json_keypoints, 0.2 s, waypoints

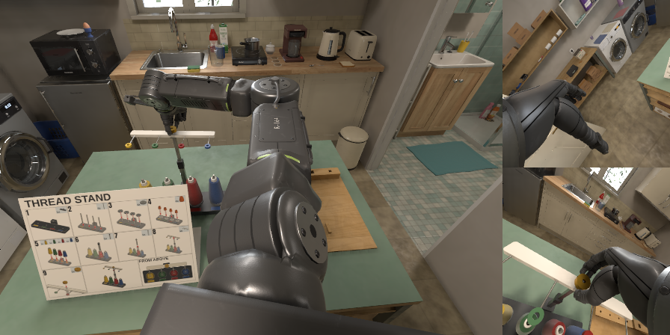R 427 -673 314, 14 1 -99, 8 -100 0, 28, tips 12 18 104, 20 57 105, 5 59 105, -9 36 47, -18 35 43. L 447 158 581, 0 0 -100, -100 0 0, 81, tips 13 10 103, 18 -89 104, 3 -90 105, -11 -90 102, -24 -88 86. Base. Head -80 42. Camera 68 -84 727, 13 -73 -67, -98 -17 0
{"right": {"points": [410.6, -674.3, 432.6, 425.3, -649.0, 313.8, 429.3, -696.5, 313.8], "thumb": [11.9, 18.1, 104.3], "index": [20.4, 57.4, 104.8], "middle": [5.2, 59.3, 105.4], "ring": [-8.6, 35.8, 47.4], "little": [-18.3, 35.0, 43.3]}, "left": {"points": [447.3, 157.4, 701.1, 396.8, 157.5, 581.2, 497.4, 157.6, 581.1], "thumb": [12.7, 10.3, 103.3], "index": [17.7, -89.0, 104.3], "middle": [3.3, -89.5, 105.2], "ring": [-10.5, -90.1, 102.1], "little": [-23.7, -87.9, 85.7]}, "base": [0.0, 0.0, 0.000], "head": [-1.397, 0.734]}

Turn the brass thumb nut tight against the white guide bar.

{"right": {"points": [422.6, -676.4, 433.3, 413.7, -650.9, 313.3, 440.7, -697.2, 313.4], "thumb": [12.7, 16.1, 104.3], "index": [20.4, 62.4, 104.8], "middle": [5.2, 62.5, 105.4], "ring": [-8.6, 33.8, 53.4], "little": [-17.3, 33.0, 48.3]}, "left": {"points": [446.9, 157.3, 701.2, 396.6, 157.4, 581.3, 497.2, 157.5, 581.2]}, "base": [0.1, 0.1, 0.000]}
